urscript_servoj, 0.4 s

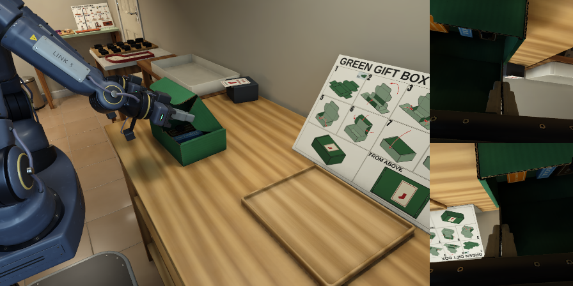R joints -79 47 -68 131 0 -24 30, 501 -103 144, 87 2 -48, 0 100 4, 2. L joints -74 38 -51 132 48 -30 -16, 486 102 143, 87 10 -48, -13 99 -4, 2. Torso joints 439. Base. Camera 233 -760 478, 40 76 -52, 87 -50 -6
servoj([-1.3710, 0.8179, -1.1906, 2.2903, 0.0022, -0.4198, 0.5180]) # right
rq_move(251) # right
servoj([-1.2852, 0.6547, -0.8979, 2.2967, 0.8375, -0.5198, -0.2706]) # left
rq_move(251) # left
set_torso([0.439])
set_base([0.000, 0.000, 0.0000])

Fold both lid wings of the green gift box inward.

servoj([-1.3053, 0.9270, -1.1416, 2.3877, 0.0353, -0.7265, 0.5258]) # right
rq_move(216) # right
servoj([-1.1651, 0.7086, -0.7746, 2.3890, 0.6169, -0.7836, -0.0729]) # left
rq_move(255) # left
set_base([0.000, 0.000, -0.0001])
